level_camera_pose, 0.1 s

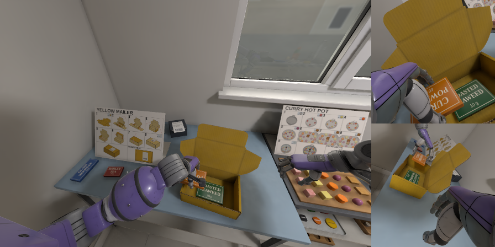R 408 455 252, 0 100 1, -84 0 55, 42, tips 15 18 124, 21 75 125, 4 75 126, -13 76 122. L 37 500 287, 14 99 -3, -30 2 -95, 69, tips 15 -5 125, 21 -89 125, 4 -89 125, -12 -89 121. Base. Camera 1395, 0 60 80, 100 0 0
R602614313500600501416500555042t500500500i500500500m500500500r500500500 L509625322514599497470502405069t500500500i500500500m500500500r500500500 B500500500

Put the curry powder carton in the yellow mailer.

Rr500499500 L521626320514599498469503405054t500476499i500513500m500507499r500503500
